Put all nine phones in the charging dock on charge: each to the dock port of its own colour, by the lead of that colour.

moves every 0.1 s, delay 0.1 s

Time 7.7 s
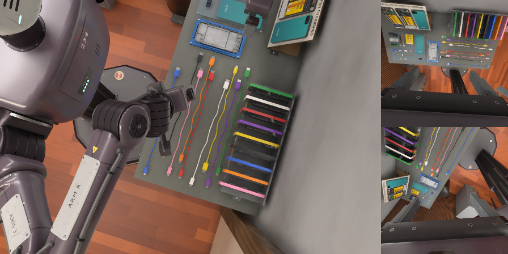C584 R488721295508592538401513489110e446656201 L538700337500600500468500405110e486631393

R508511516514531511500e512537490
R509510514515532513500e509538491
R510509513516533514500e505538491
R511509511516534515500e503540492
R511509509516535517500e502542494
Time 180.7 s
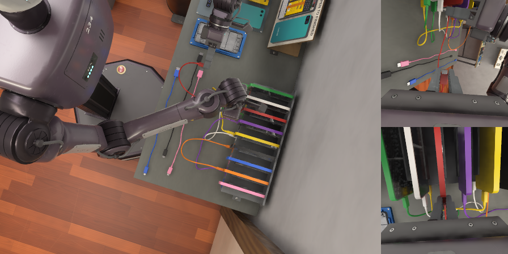C584 R540811298518598494469500405007e445756269 L514795330474557422482418445016e481724431

hold
hold
R501498499500501499510
hold
hold
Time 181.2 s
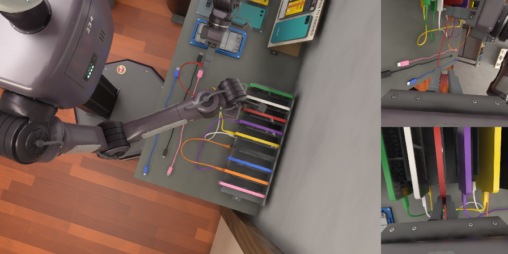C584 R540811298518598494469500405007e445757268 L514795330474557422482418445016e481723431

hold
hold
hold
R497498499 L498499498
R496494500 L496499493
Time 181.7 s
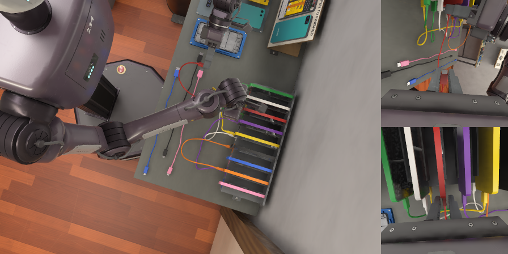C584 R540811298519598494469500405017e445756268 L514795330474557422482418445016e481723431

R494489500500500499500 L495499487
R490481500500500497500 L493500480
R484475500501500494506 L492499475
R474474500502501488500 L492498478
R464477500503502482500 L494499485
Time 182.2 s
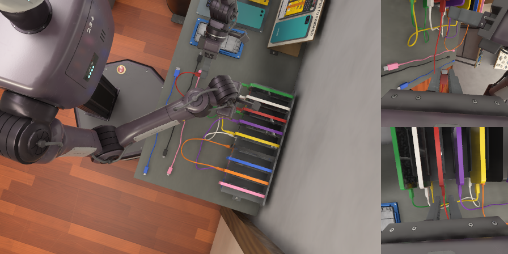C584 R535801298527596495469503405017e440759265 L511795320474557422482418446016e481728428

R460480502504502479500 L496499493
R459482504505502478500e479485426 L498499498
R463487509507502481500e497475430
R469493514510502485500e509474450
R471494519512502487500e516479469
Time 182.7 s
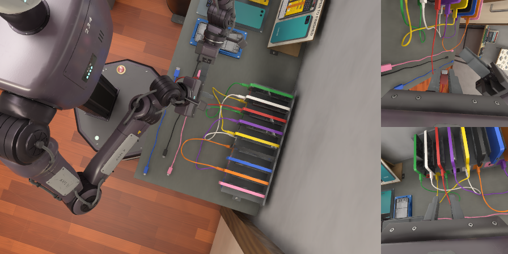C584 R514792302560580501470524408023e425755233 L510795318475557422482418445016e482730426

R469496528515502488500e516488487
R469498534517503489500e509500504
R479502531515502491500e502507512
R492507523511502493500e498508512
R505511514506501496500
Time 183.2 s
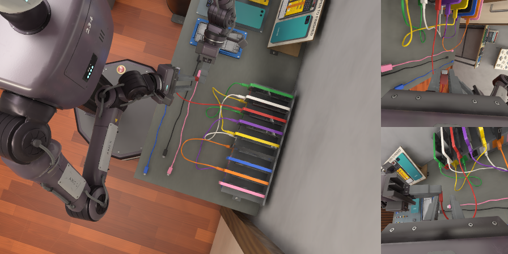C584 R502792317575563518474554420023e432750227 L510795318474557422482418445016e482730426

R512512507502500499500
R510509502
R505504501500500500477
hold
hold
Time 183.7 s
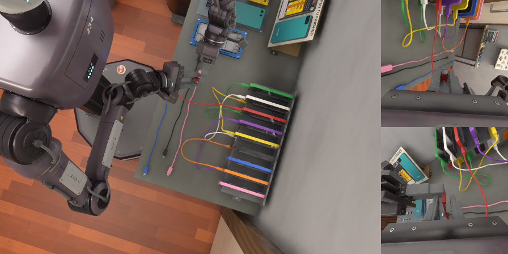C584 R506796320577561520475557422023e432752231 L510795318474557422482418445016e482730426

hold
hold
hold
hold
hold
L499499500500500499512
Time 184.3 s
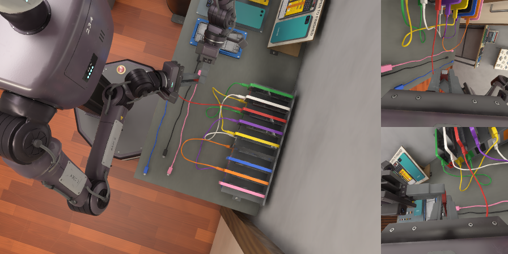C584 R506796321577561520475557422008e432752231 L510795318474557422482418446016e482730426

hold
hold
hold
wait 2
L498499500
L499496504
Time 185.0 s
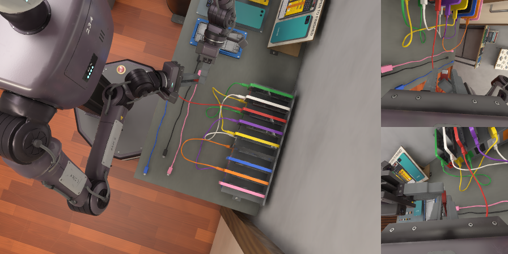C584 R506796320577561520475557422008e432752231 L510795318475557422482418446028e482730426

L501492510500500501500
L504487517497500502500
L504485522493500505500
L502489522487500509500
L500493520481499513500
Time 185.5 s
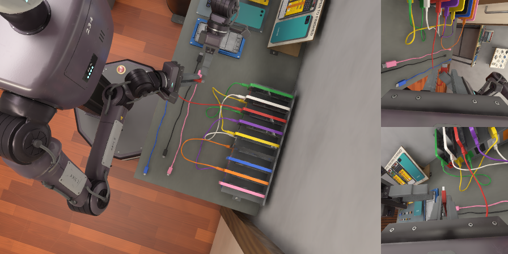C584 R506796320577561520475557422008e432752231 L512790325473552419485415450028e481725430

L499496518478499515500
R500500499500499501500 L498497517478500516500
R505502500497497503500 L498497516479499516500
R512503502493495506500 L499498516482496516500
R522505506487491510500e500509517 L500501516492491516500
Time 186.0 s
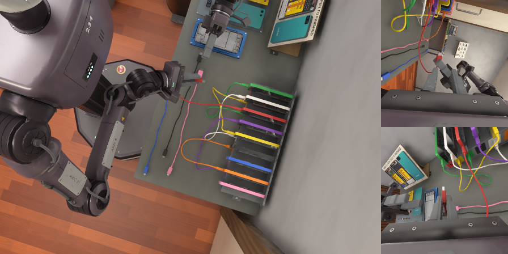C584 R507797321575563520475555420008e432752231 L512788336465509407513402486028e482729426

R529508507483489513500 L499504517501487517500e472504513
R531508505482492512500 L497506518507486517500e460500518
R532507505481495508500 L498506517511485516500
R537509505480501502500 L499507516513484517500
R543510504480508495500 L500509517514482518500
